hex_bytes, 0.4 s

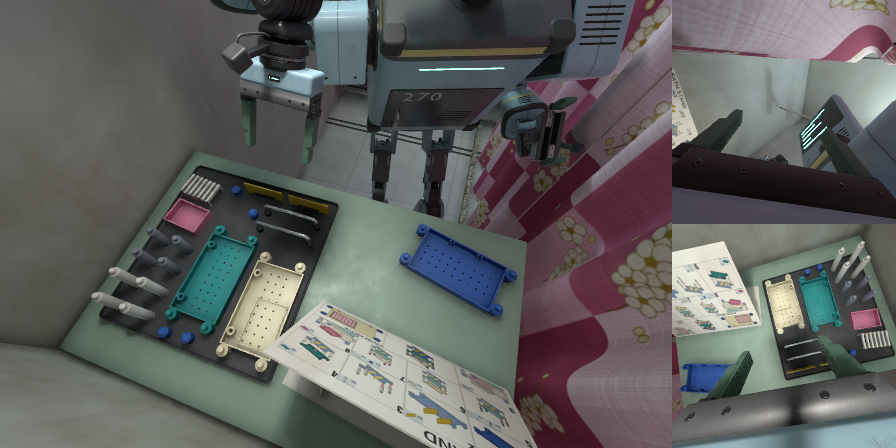R -107 393 345, -19 87 -45, -93 -1 36, 92. L 463 518 479, -25 -80 -54, 10 -58 81, 110. Base. Camera 741, -3 89 46, 100 3 0

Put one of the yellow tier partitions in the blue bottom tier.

69B91F9746C8718A5CCAC800800800800800800000800800800
